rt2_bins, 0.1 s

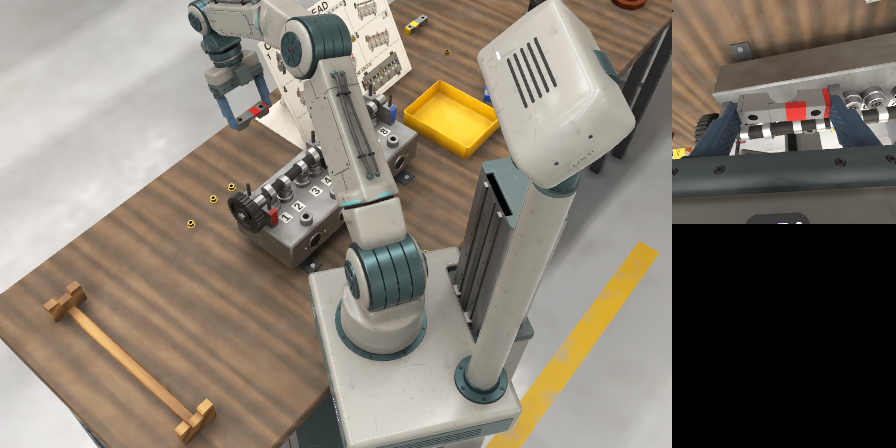R 218 -523 238, -22 35 -91, -86 -51 1, 83. Base. Camera 278 610 1312, -13 -59 -80, -98 22 0

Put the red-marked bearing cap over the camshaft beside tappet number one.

0 130 145 129 128 128 99 86 128 128 128
